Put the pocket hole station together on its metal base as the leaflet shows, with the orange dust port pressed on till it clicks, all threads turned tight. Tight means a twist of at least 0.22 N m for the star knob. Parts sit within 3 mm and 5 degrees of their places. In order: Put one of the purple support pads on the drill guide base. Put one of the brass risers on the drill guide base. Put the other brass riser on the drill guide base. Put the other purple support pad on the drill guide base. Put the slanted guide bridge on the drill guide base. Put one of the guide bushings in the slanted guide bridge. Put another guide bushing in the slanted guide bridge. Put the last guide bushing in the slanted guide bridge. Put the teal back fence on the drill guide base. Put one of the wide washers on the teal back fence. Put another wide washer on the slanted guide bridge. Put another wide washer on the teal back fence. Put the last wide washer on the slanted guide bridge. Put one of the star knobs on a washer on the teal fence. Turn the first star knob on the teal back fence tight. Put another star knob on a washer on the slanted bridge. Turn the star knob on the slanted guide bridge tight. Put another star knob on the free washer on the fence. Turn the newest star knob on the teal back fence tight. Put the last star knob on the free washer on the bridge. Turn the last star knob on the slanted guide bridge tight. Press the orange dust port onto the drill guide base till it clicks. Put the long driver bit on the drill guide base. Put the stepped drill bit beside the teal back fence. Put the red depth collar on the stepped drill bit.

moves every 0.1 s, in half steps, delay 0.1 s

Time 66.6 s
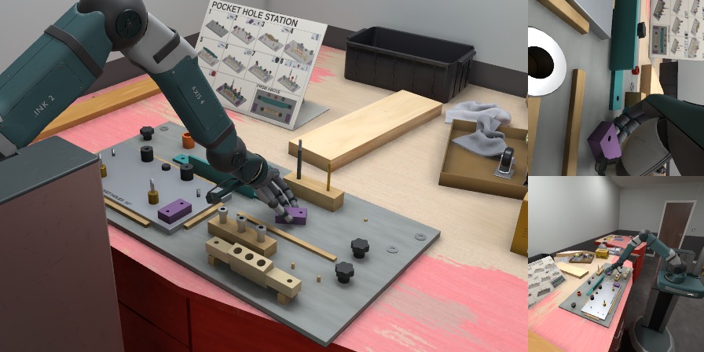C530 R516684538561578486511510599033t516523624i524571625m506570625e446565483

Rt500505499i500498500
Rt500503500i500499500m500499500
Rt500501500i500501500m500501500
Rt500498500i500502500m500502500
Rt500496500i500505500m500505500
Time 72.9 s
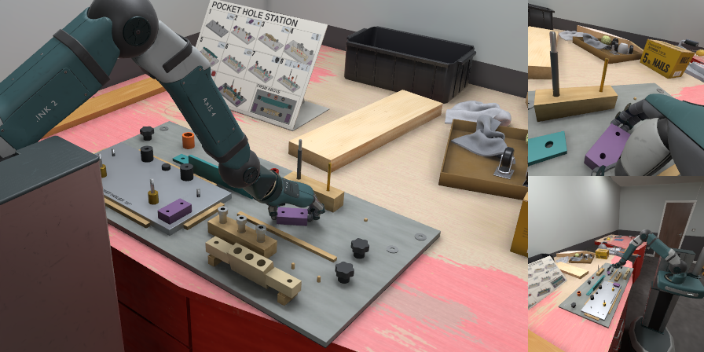C530 R517684536496589545600500508060t515512625i524587626m506585625e451566478

Rt501510499i499494500m500497500
R498500501498498501500t501506500i500496500m500499500
R499498503491490499500t501504500i500497500m500500501
R501498504484484497500t501502500i500497500
R501500504487488498500t501502500i500498500
R501500502t501501500m500500499
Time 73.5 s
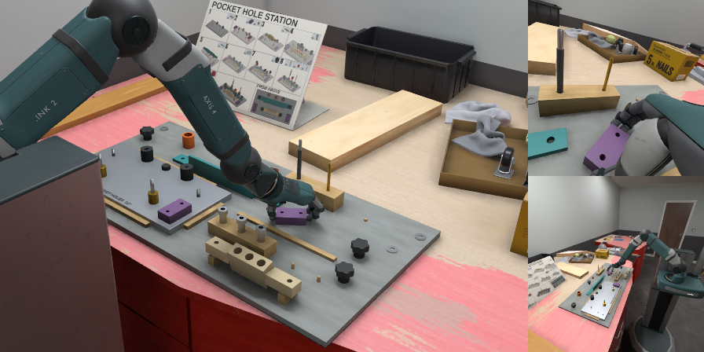C530 R517684536495592540599500514062t515509624i524587625m506585626e451565478

Rt501503500
Rt501505500i499497500m500499499
Rt501509500i499496500m500496500
Rt501516499i499493500m500493500
Rt501520498i499490500m500491499
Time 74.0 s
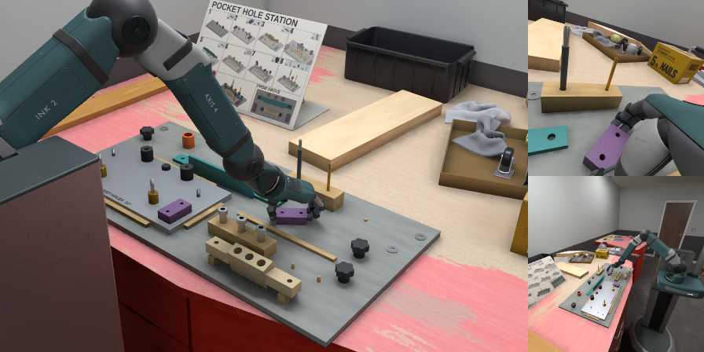C530 R517684536494593537599500516062t516509624i523587625m506585625e451565478

R500500500500500500500
Rt501521497i500488499m500490498
hold
hold
R500478500
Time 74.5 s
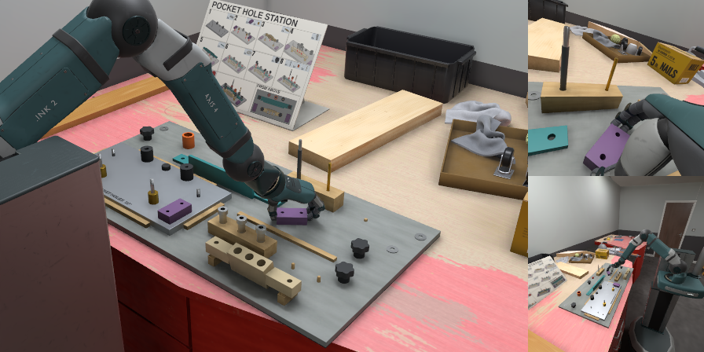C530 R517684536494593537599500516060t516511624i524587625m507584625e451565478

R498452501
R494422502
R487402505500498500500
R472394510500496500500
R453400518500492500500
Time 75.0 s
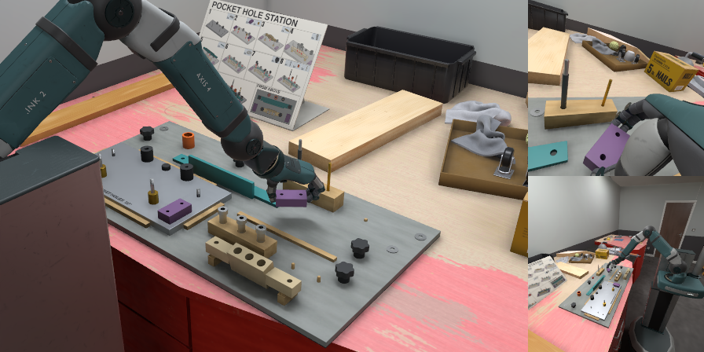C530 R516670537494592538599500516060t515511624i524586625m507584625e445557475

R431420526500488500500
R414438534498484501500
R401462538498482501500
R394480543500480500500
R390494544500478500500
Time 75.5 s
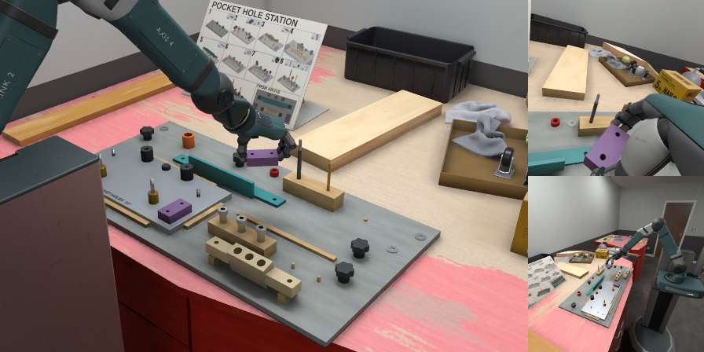C530 R498652543490593536596500527060t515511624i524586625m507584625e429543470

R388498545500478500500
R388500545499478503500
R388500545501478502500
R388500545500476500500
R387500545500476500500
